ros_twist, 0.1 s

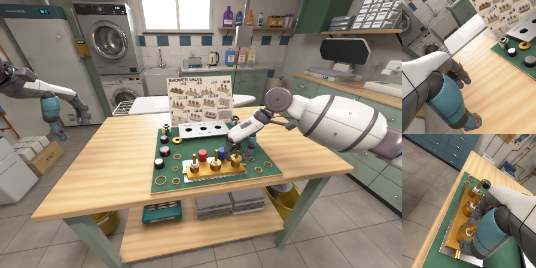R 656 -233 79, 0 1 -100, 10 100 1, 23, tips 22 29 153, 22 88 154, 9 56 79. L 721 318 236, 1 0 -100, -98 18 -1, 75, tips 21 -11 154, 30 -105 155, 6 -106 154. Base. Head -10 33. Camera 238 -15 480, 83 -14 -54, -17 -99 0

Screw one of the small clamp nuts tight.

right_twist: {linear: {x: 0.000, y: 0.000, z: 0.000}, angular: {x: 0.01, y: -0.01, z: -1.57}}
right_gripper: {position: 0.008}
right_thumb: {thumb_x: 0.000, thumb_y: 0.000, thumb_z: 0.000}
right_index: {index_x: 0.000, index_y: 0.000, index_z: 0.000}
right_middle: {middle_x: 0.000, middle_y: 0.000, middle_z: 0.000}
left_twist: {linear: {x: 0.000, y: 0.000, z: 0.000}, angular: {x: 0.00, y: 0.00, z: 0.00}}
left_gripper: {position: 0.075}
left_thumb: {thumb_x: 0.000, thumb_y: 0.000, thumb_z: 0.000}
left_index: {index_x: 0.000, index_y: 0.000, index_z: 0.000}
left_middle: {middle_x: 0.000, middle_y: 0.000, middle_z: 0.000}
cmd_vel: {linear: {x: 0.000, y: 0.000}, angular: {z: 0.00}}
head: {pan: 0.00, tilt: 0.00}
